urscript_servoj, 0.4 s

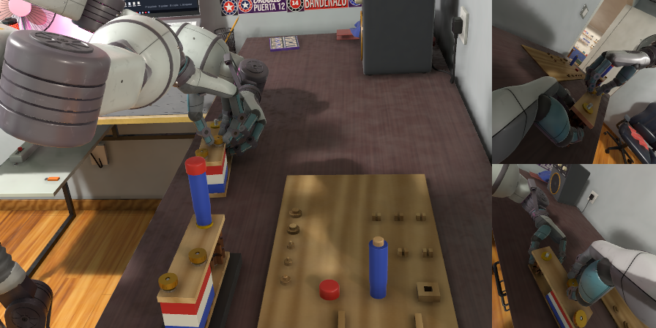R joints 83 28 -98 113 33 -65 72, 580 93 110, -2 0 -100, 90 44 -1, 15, tips 21 38 153, 33 75 154, 9 73 155. L joints 54 45 -67 65 142 -74 -34, 581 199 44, -69 -61 -38, -67 74 1, 38, tips 22 -28 153, 30 -85 154, 5 -87 154. Torso joints 548. Base. Camera 666 -1069 634, -2 89 -46, 100 -2 -10
servoj([1.4469, 0.4970, -1.7178, 1.9661, 0.5838, -1.1423, 1.2512]) # right
rq_move(222) # right
set_thumb([0.021, 0.038, 0.153]) # right
set_index([0.033, 0.075, 0.154]) # right
set_middle([0.009, 0.073, 0.155]) # right
servoj([0.9428, 0.7833, -1.1622, 1.1428, 2.4748, -1.2904, -0.5924]) # left
rq_move(173) # left
set_thumb([0.022, -0.028, 0.153]) # left
set_index([0.030, -0.085, 0.154]) # left
set_middle([0.005, -0.087, 0.154]) # left
set_torso([0.548])
set_base([0.000, 0.000, 0.0000])

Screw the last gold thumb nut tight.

servoj([1.3494, 0.3496, -1.6314, 1.9201, 0.5023, -1.6664, 1.7711]) # right
rq_move(254) # right
set_thumb([0.022, 0.048, 0.151]) # right
set_index([0.033, 0.071, 0.153]) # right
set_middle([0.009, 0.068, 0.153]) # right
rq_move(205) # left
set_thumb([0.023, -0.039, 0.151]) # left
set_index([0.031, -0.079, 0.153]) # left
set_middle([0.005, -0.082, 0.152]) # left
set_base([0.000, 0.000, 0.0001])
